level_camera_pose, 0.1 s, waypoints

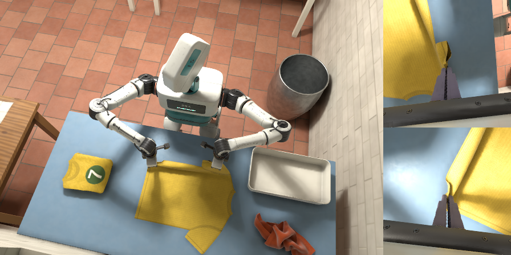R -190 1484 451, 1 100 1, 13 0 -99, 4. L 143 1421 424, 0 100 0, 29 0 96, 2. Base. Camera 1536, 1 91 41, 100 -1 0
R452871363501600501513500401004 L536855356500600500529500596002 B500500500

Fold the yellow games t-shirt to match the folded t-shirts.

R451869360501600500500500400006 L534852351500600500532500595000 B500500499
